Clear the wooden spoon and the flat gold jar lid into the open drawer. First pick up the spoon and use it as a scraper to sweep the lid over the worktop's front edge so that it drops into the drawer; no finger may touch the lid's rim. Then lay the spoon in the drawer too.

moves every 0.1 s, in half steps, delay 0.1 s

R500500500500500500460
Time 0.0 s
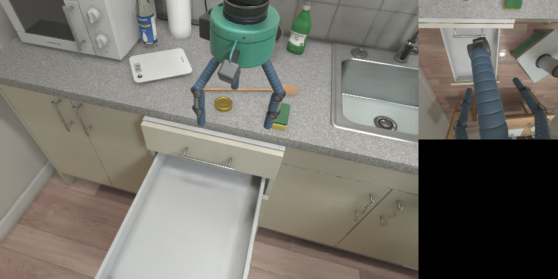C550 R512601351500600500590500545128e595448293

R503506516500500500460
R507516543500498500460
R512528569
R514534583
R515536590501498502460
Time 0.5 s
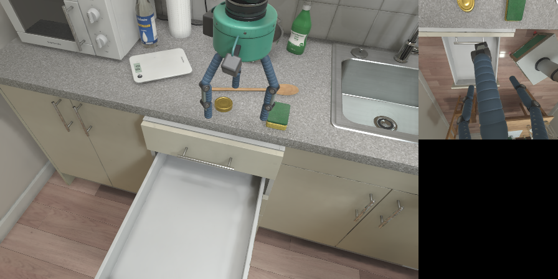C550 R514606364500600499589500545088e594454302

R516536593503498501464
R518536592502498499500
R517536591
R515538591503498501500
R515538591503496501500
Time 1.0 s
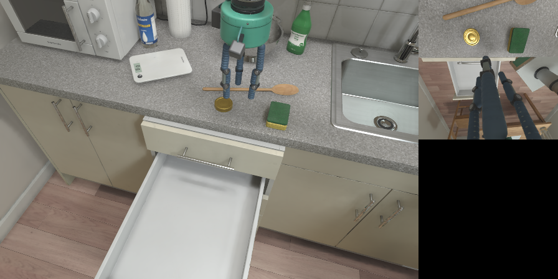C550 R519616390500600499588500547052e593468318

R515538590
R515538590503498501500
R515544585503498501500
R515552581
R511554567
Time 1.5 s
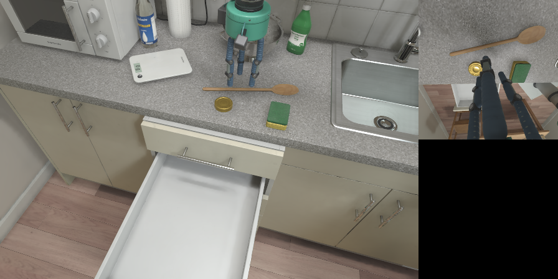C550 R523629414500600499587500549052e593486333

R508548549
R504530529
hold
R499498503
hold
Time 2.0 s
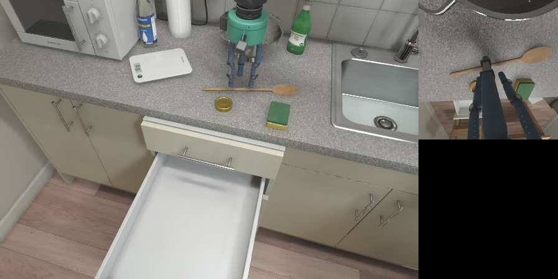C550 R524635421500600500587500549052e592494337

hold
R498510496
R498526494
R499538494
R501534497
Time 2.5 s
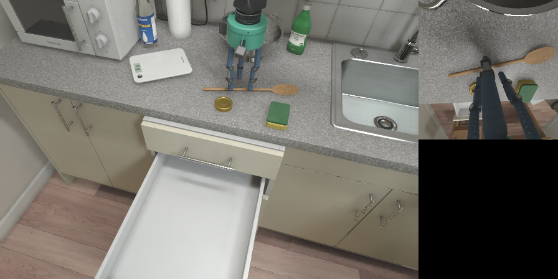C550 R523641420500600500587500549052e591497338

R500522500
R500510500
hold
R500500500500500500460
R500500500500500500460
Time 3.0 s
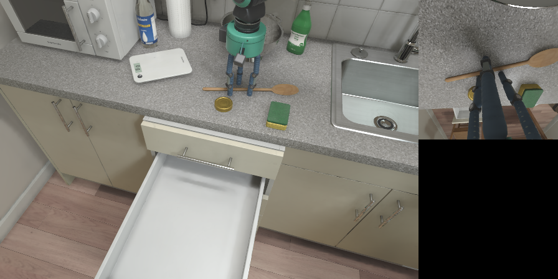C550 R523644420500600500587500549052e591499338

R500500500500500500460
R502500499500500500460
R500500500500500500473
hold
R500498500
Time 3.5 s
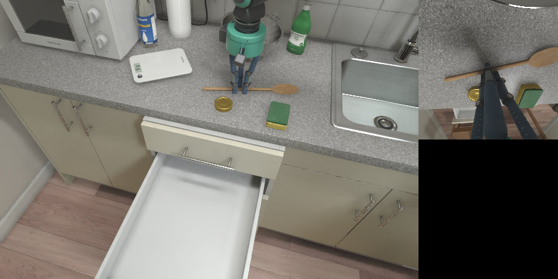C550 R523644420500600500587500549018e591499338

hold
hold
R500496500
R496476502
R488454503500502500500
R468444507500504500500
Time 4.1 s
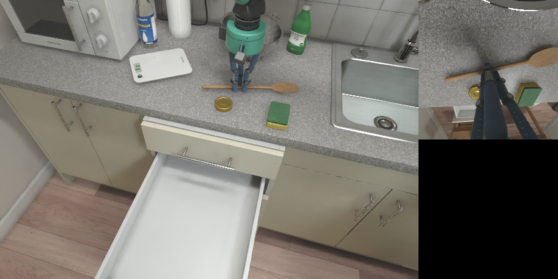C550 R522639421500600500587500549018e591496337

R448452510499506498500
R428474516499508498500
R417492519500508500500
R418512516501508502500
R430524510501508502500
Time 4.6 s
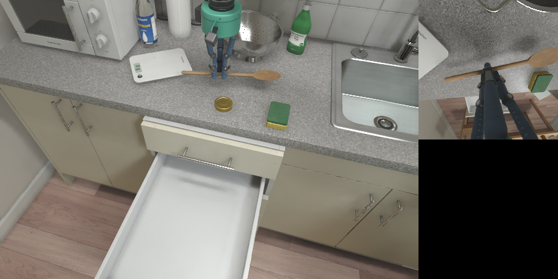C550 R503633424501600499591499542018e582510338

R451534504
R473538499
R490524498
R496506500
hold
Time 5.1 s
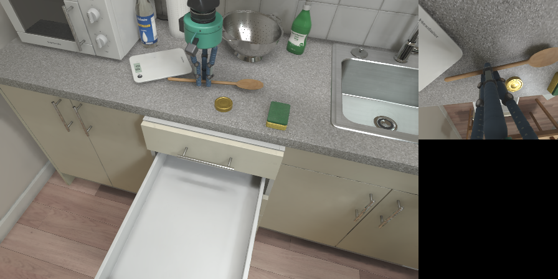C550 R496640425500600500591500541018e579522338

hold
R490510463
R480520424
R472514401
R472502399
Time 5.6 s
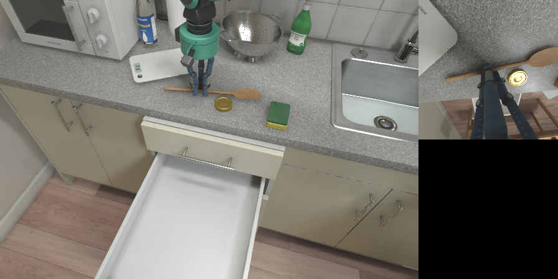C550 R492643411500600500591500541018e576513332

R470498395
R469498393
R471498397
R471498397
R470500395
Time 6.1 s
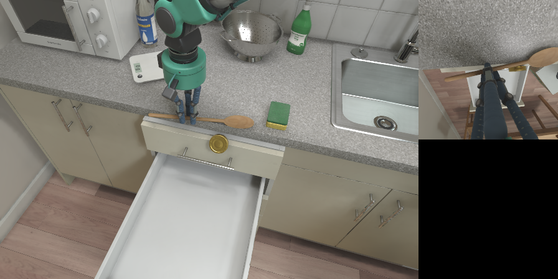C550 R484643382500600500591500541018e570500317

R470498395
R470498395
R469498398
R470498400
R475498411
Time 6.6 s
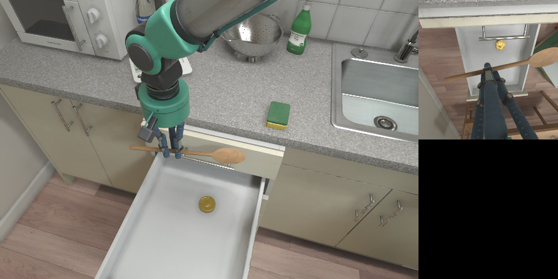C550 R476643353500600500591500541018e564493302

R486498447
R497500482
hold
R501498502
hold
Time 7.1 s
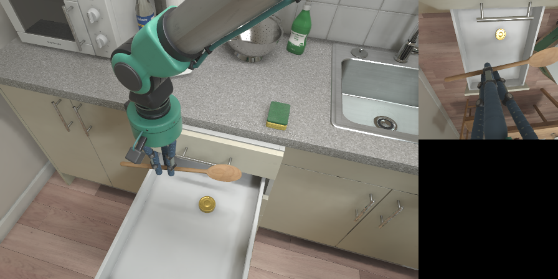C550 R474643346500600500591500541018e563491299

hold
hold
R501498502
hold
hold
hold
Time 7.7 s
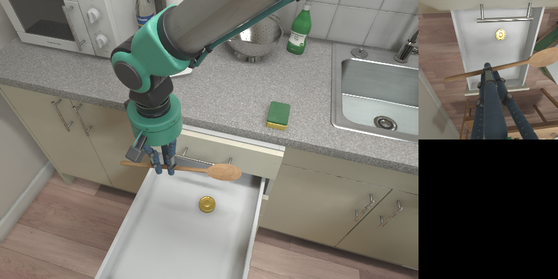C550 R474643347500600500591500541018e563491299

R513528486500512500500
R527558473500526500500
R531586471500524500500
R521592478500516500500
R513604486500508500500
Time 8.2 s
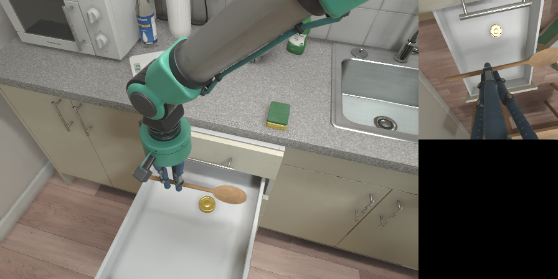C550 R479660341500600499597500525018e561498298

R506608493
R502608499
R500608500
R500606500
R498602501
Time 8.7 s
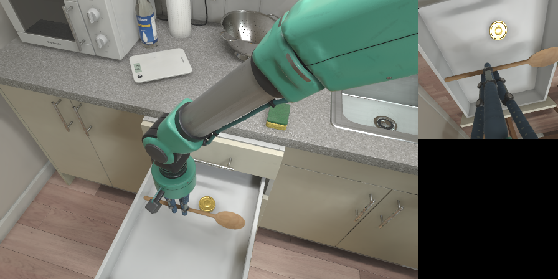C550 R480690341501600499597499524018e556522301

R498582501
R500560500
R500540500
R500530500
R498514501
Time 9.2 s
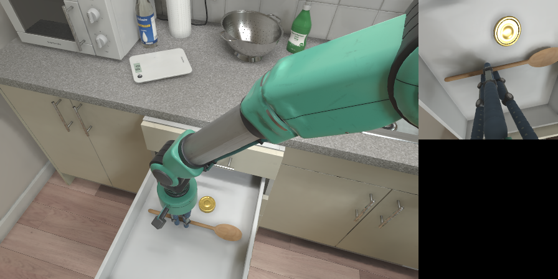C550 R480707341500600500597500524018e555536302

hold
hold
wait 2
R502500499500500500526
hold
hold
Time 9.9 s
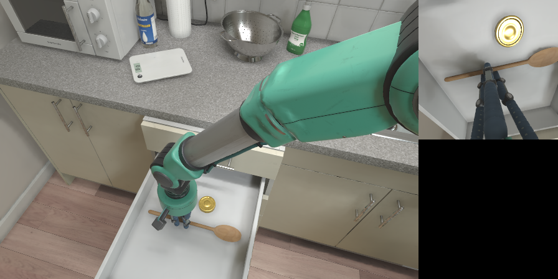C550 R480707341500600500597500525018e554537302

R500498500
hold
hold
R500494500
R500470500
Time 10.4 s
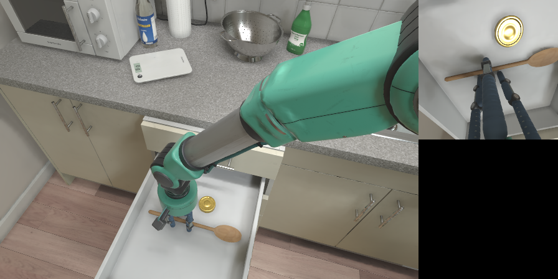C550 R480707341500600500597500524044e555536302

R500440500
R498416501
R500408500
R502406499
R500406500
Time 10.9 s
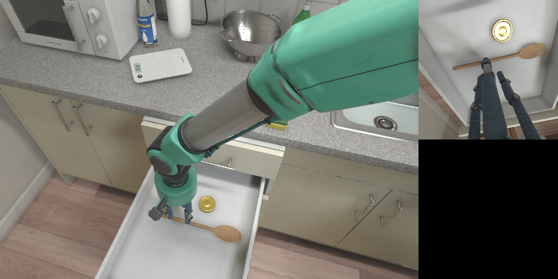C550 R480688341499600500597501525044e557517300

R500406500
R500408500
R500414500
R500426500
R500454500
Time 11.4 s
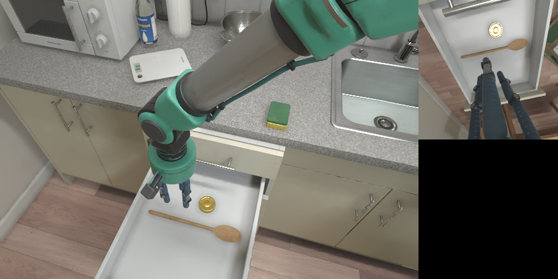C550 R480663341499600500597501525044e562498298

hold
hold
hold
hold
hold
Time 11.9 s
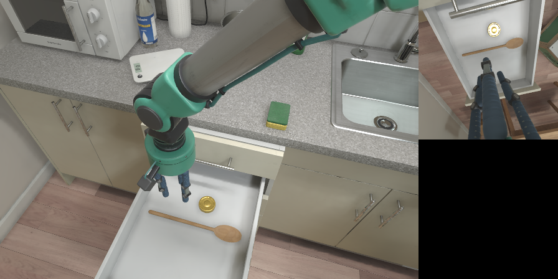C550 R480660341500600500597500525044e562497298

hold
R499500498
hold
hold
hold
hold
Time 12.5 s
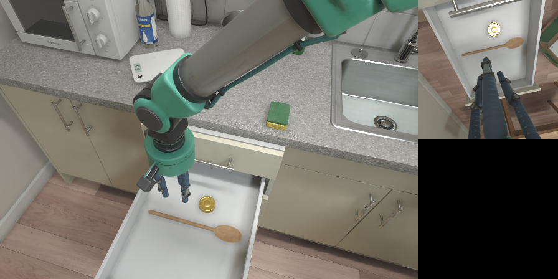C550 R480660340500600500597500525044e562497298

hold
hold
hold
hold
hold
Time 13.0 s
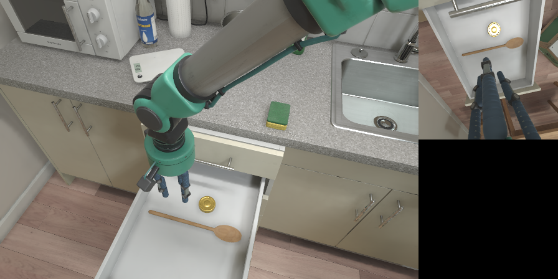C550 R480660340500600500597500524044e562497298

done
